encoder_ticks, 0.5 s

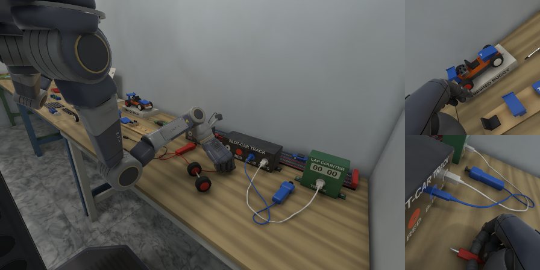R joints -17 17 19 86 -44 -91 97, 485 -317 -4, 25 -4 -97, -15 -99 0, 0, tips 17 35 106, 19 56 108, 6 44 68, -10 40 61, -21 39 55. L joints 80 53 -36 85 55 -94 -25, 427 539 196, 0 0 -100, -100 0 0, 96, tips 15 12 123, 21 -106 124, 4 -106 125, -13 -107 122, -28 -104 102. Torso joints 583. Base. Camera -59 -620 414, 72 56 -41, 62 -78 4
1855,2240,2262,3026,1552,1009,3149,0,17,35,106,19,56,108,6,44,68,-10,40,61,-21,39,55,2953,2655,1637,3021,2674,977,1759,96,15,12,123,21,-106,124,4,-106,125,-13,-107,122,-28,-104,102,583,0,0,2048

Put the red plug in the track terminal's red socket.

1857,2243,2261,3041,1551,1000,3131,0,19,46,100,21,43,101,6,44,64,-10,41,57,-21,40,52,2953,2654,1637,3021,2674,977,1759,96,15,12,123,21,-106,124,4,-106,125,-13,-107,122,-28,-104,102,583,0,0,2048
